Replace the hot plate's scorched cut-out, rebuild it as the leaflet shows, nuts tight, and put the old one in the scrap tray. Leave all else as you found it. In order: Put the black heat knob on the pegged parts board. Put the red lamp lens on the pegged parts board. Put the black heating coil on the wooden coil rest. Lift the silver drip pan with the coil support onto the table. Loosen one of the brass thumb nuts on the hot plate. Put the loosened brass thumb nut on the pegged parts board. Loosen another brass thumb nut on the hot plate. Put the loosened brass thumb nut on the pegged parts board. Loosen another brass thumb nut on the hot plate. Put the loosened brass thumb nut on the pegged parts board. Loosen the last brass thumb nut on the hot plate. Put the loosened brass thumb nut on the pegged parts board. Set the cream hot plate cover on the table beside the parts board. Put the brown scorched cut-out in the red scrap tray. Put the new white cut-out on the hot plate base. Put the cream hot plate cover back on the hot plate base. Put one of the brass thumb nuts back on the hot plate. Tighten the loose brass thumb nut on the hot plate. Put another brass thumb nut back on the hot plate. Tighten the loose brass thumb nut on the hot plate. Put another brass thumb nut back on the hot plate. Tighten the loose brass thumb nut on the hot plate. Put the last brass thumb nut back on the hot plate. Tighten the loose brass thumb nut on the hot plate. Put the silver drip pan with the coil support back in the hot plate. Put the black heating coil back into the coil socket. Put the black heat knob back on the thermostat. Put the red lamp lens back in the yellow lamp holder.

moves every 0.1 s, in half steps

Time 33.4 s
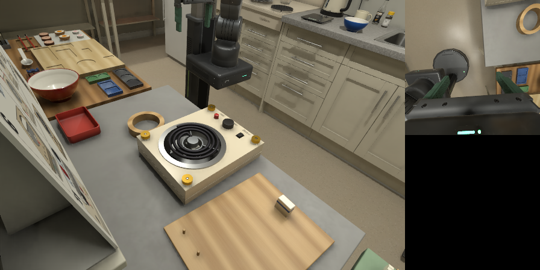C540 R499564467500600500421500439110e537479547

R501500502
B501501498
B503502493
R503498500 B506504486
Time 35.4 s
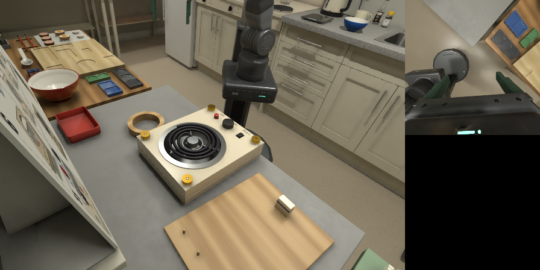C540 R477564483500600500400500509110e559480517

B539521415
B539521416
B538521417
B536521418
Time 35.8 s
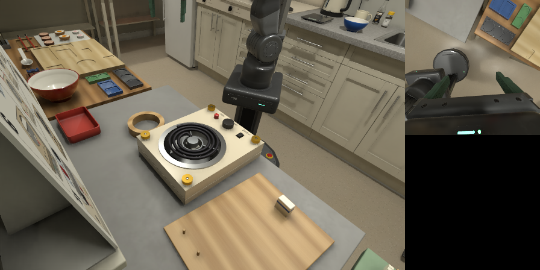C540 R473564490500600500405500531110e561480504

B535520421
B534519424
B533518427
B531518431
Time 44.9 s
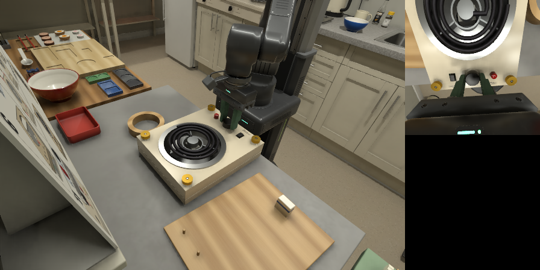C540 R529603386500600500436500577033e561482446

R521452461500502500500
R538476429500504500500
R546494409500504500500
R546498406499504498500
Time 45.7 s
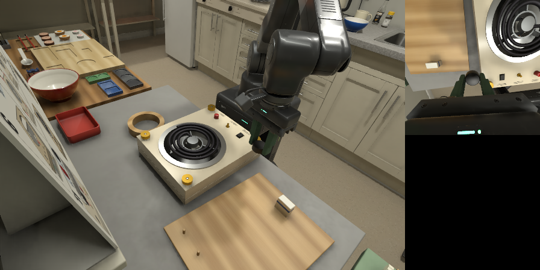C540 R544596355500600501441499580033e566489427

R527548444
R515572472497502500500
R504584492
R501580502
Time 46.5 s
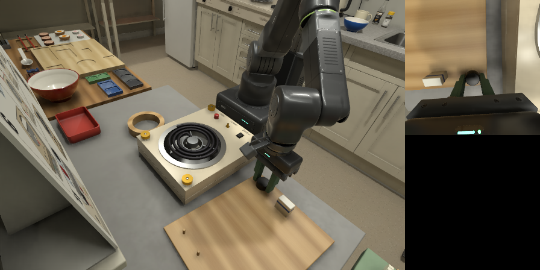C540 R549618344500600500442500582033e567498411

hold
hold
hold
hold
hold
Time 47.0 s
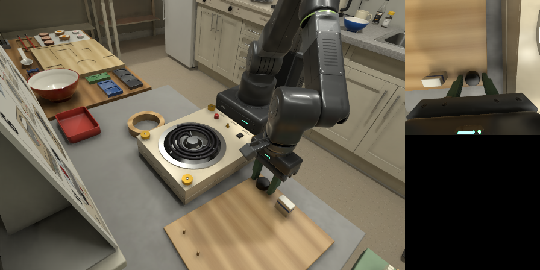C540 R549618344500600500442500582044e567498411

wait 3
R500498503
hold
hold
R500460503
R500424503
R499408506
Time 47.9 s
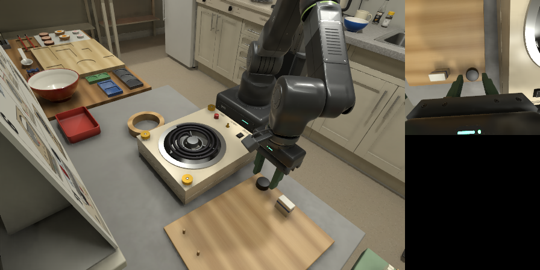C540 R549613344500600500442500582044e567495415

R497416510500500500482
R483430532500498500500
R467448560
R455472581500496500500
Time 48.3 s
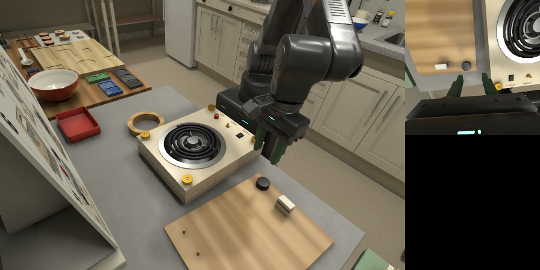C540 R546595351500600500441500581037e566489428

R452490591
R450498592501496502500
R448500593501496502500
R448500593500496500500
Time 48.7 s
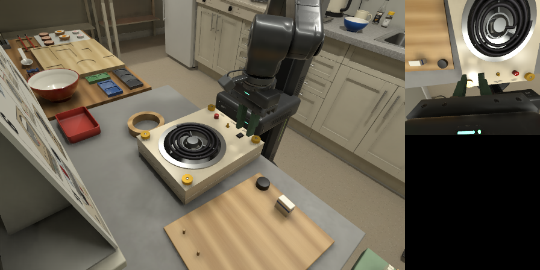C540 R535594370500600500439500579026e563483441

R448498593500496500500
R450498592501496502500
R452502588501496502500
R462520571
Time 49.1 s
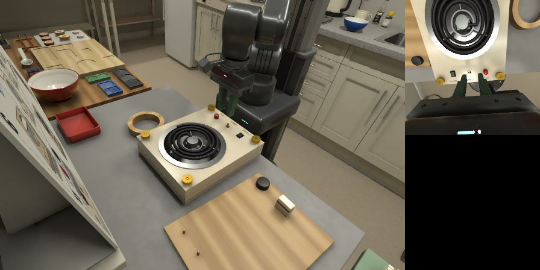C540 R524594389500600499437500577026e562480454

R473534549502498499500
R487526524
R496508508501500502500
hold
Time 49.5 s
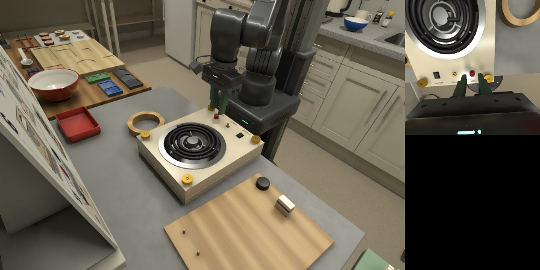C540 R521599396501600500436501577026e560481454

hold
R500500500
hold
R500500500
R500502497
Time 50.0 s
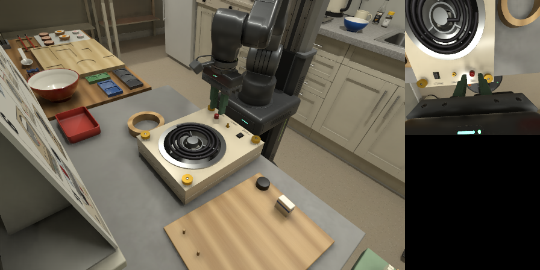C540 R521599396500600500436500577026e561481454

hold
R500500500
hold
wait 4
R501518502
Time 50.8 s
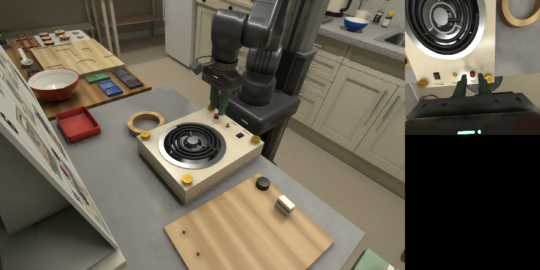C540 R521599395500600500436500577026e560481453

R498534501
R498528501
R501512502
R501502502
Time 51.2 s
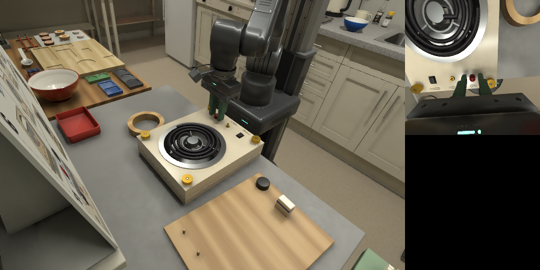C540 R520605395500600500436500577026e559481449

hold
R500500500500500500474
hold
hold
hold
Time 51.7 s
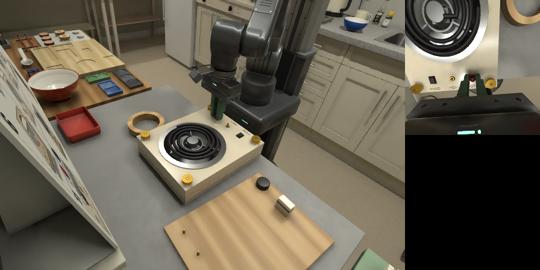C540 R520605395500600500436500577013e559482449

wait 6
R500498503
hold
hold
hold
R502470499
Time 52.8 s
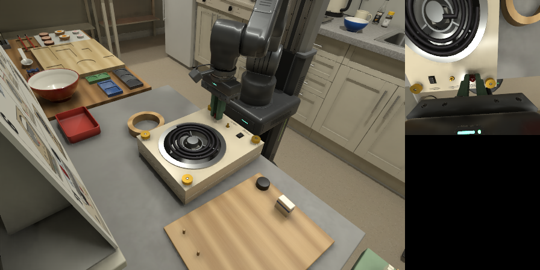C540 R520605396500600500436500577013e559482449

R503446490
R512452457
R522478421500502500500
R527494400500504500500
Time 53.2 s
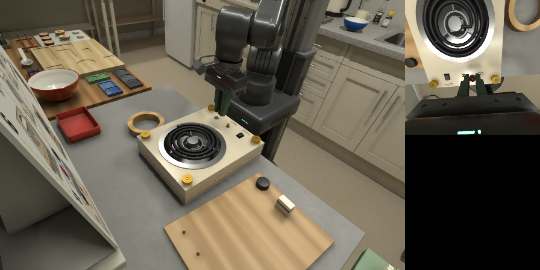C540 R522597389500600500436500577013e560481449

R528498397499504498500
R528500397499504498500
R528500397499504498500
R528500397500504500500
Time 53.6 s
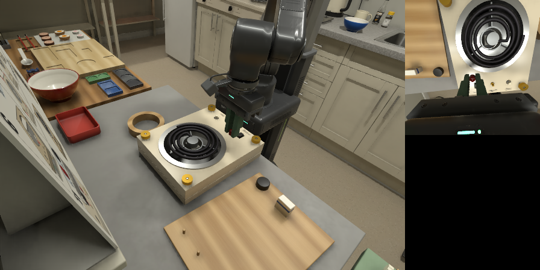C540 R529596364500600501439500579013e560486434

R526500398498504501500
R525508401497504500500
R524518409497504500500
R518544436
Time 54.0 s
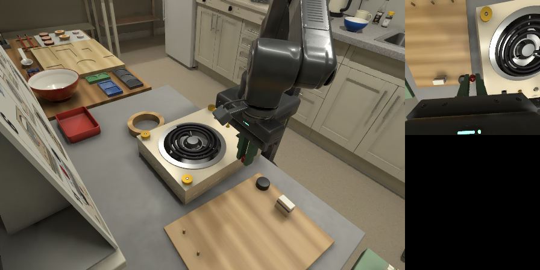C540 R534598342500600500441500581013e561494418

R511570467
R503584490
R500582500
R500554503
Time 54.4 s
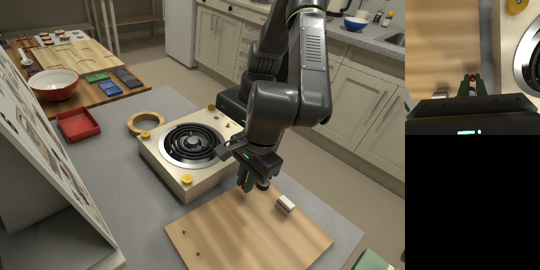C540 R536615337500600500442500581013e560501408

R500520503500502500515
R501502504500502500512
R501500504500500500500
hold
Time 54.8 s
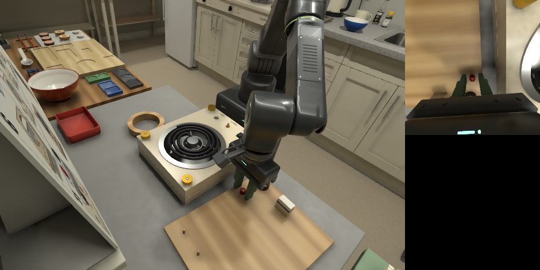C540 R536618337500600500442500582028e560502406

hold
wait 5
R500496503
hold
hold
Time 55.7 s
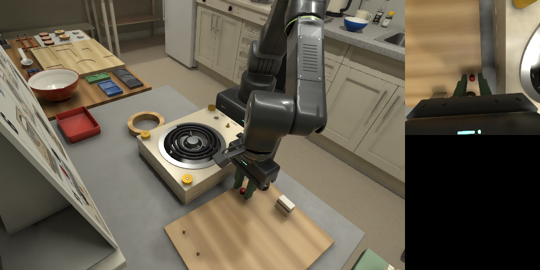C540 R536618338500600500442500581025e560502406

hold
R500462503
R500426503
R500410503
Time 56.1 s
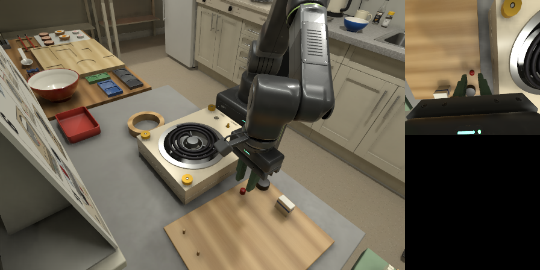C540 R536610338500600500442500581025e561499410

R496416505500494500500
R479426519500470500500
R459440536500442500512
R444464552500416500500
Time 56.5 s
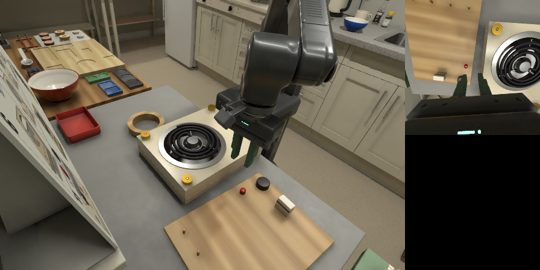C540 R530594343500600500420500561025e560493419

R434484559500400500500
R429496563500394500500
R427498564500392500500
R429498565501392502500
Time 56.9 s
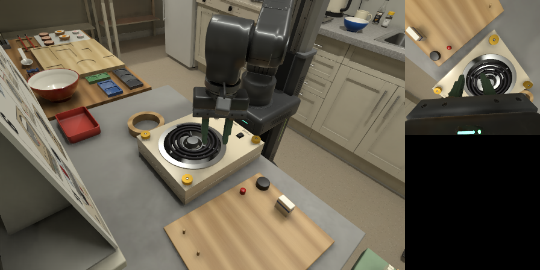C540 R514593356501600500401501486037e554490426

R432502563501396502500
R445518551500418500500
R461532535500442500500
R481524518501470502500
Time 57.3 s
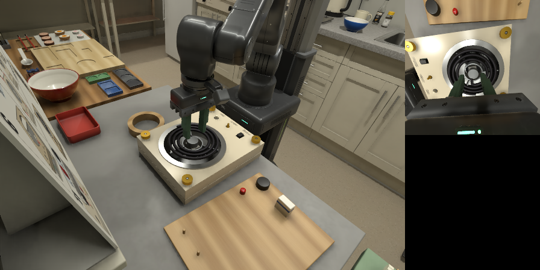C540 R504597365501600500421501439037e549489429

R496508508501490502500
hold
hold
hold
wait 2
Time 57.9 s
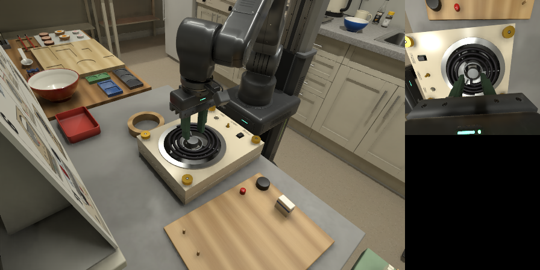C540 R504598365500600501423501436037e549490429

R500520500
R499538498
R500532500
R501512502498502501500
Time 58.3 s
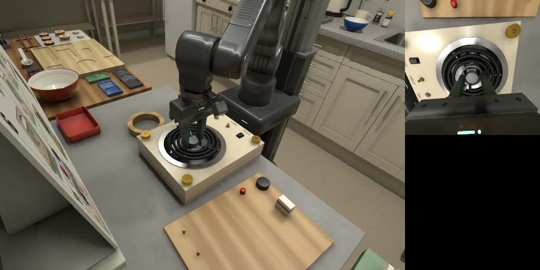C540 R503603365500600501423501436037e548491426

R501502504
hold
hold
R501498502500500500463
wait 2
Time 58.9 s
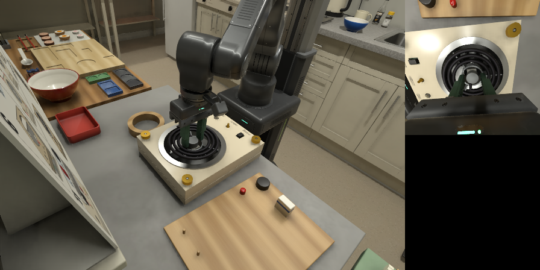C540 R503604365500600500423500436037e548491426

hold
hold
hold
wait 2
R501472502
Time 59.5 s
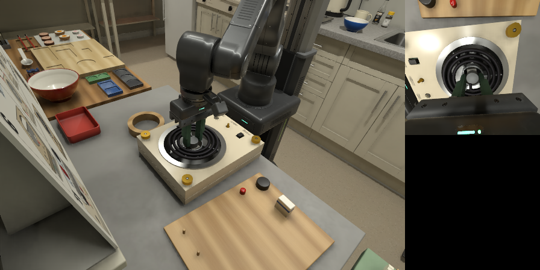C540 R504604365500600500423500436029e548491426

R496448505500504500500
R479444522500524500500
R458458542500550500500
R443476555500568500500
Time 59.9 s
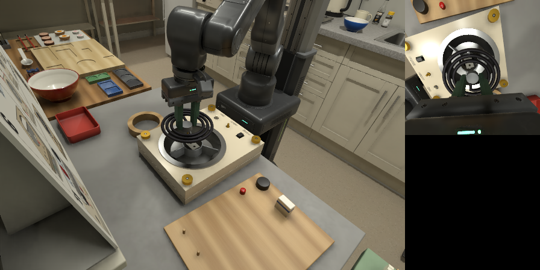C540 R497594370500600500409500458029e548489432

R436492562500578500500
R431498566500584500500
R431498566500584500500
R431496566500584500500
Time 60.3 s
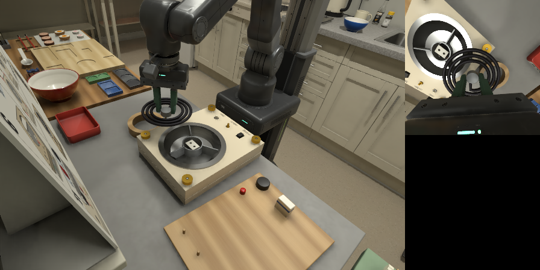C540 R483594384501600500402501519029e543488437

R433498565501584502500
R433506565501582502500
R437518560501578502500
R455540544500556500500
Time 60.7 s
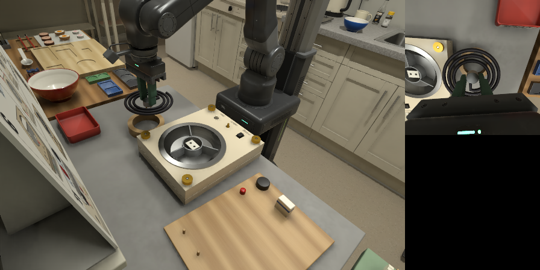C540 R468597397500600500429500570029e536489440

R476564525500532500500
R491578511501514502500
R501576504
R503548500
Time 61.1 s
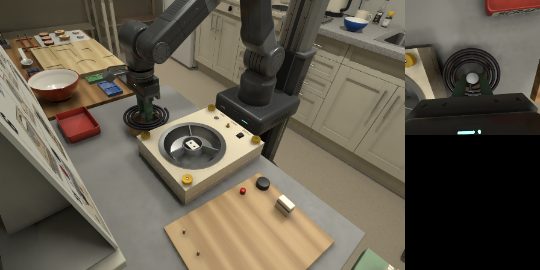C540 R466613399500600501436500577029e528493435

R503520500498500501514
R501502502498500501508
hold
hold
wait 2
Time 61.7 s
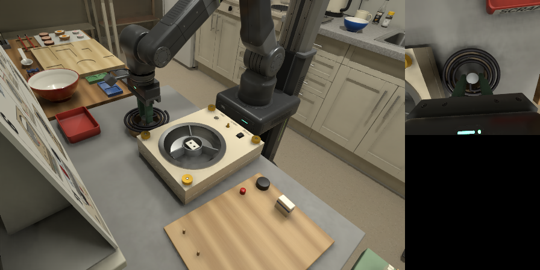C540 R466614399500600500436500577029e527494434

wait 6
R503500500
hold
R503498500
hold
hold
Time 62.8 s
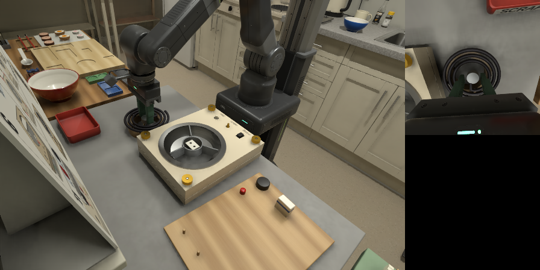C540 R467614399500600500436500577037e527494434

R501464502
R503430500
R511416492
R523428481500500500540
